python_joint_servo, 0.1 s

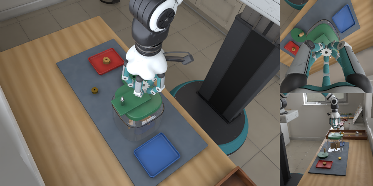R joints 0 38 96 0 46 3, 628 -2 264, 0 0 -100, 100 -5 0, 24, tips 0 -20 146, 19 -6 146, 12 16 147, -12 16 146, -19 -6 146. Torso joints 826. Base. Camera 874 262 766, -37 -42 -83, -80 60 6
arm.servo_j([0.005, 0.661, 1.673, 0.000, 0.808, 0.046])
arm.gripper.move(0.024)
arm.move_thumb(0.000, -0.020, 0.146)
arm.move_index(0.019, -0.006, 0.146)
arm.move_middle(0.012, 0.016, 0.147)
arm.move_ring(-0.012, 0.016, 0.146)
arm.move_little(-0.019, -0.006, 0.146)
torso.move(0.826)
base.move(0.000, 0.000, 0.000)

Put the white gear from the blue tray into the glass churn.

arm.servo_j([0.035, 0.656, 1.686, 0.001, 0.799, 0.005])
arm.gripper.move(0.009)
arm.move_thumb(0.000, -0.007, 0.139)
arm.move_index(-0.001, 0.000, 0.134)
arm.move_middle(0.000, -0.001, 0.135)
arm.move_ring(0.000, 0.000, 0.135)
arm.move_little(0.000, 0.000, 0.135)
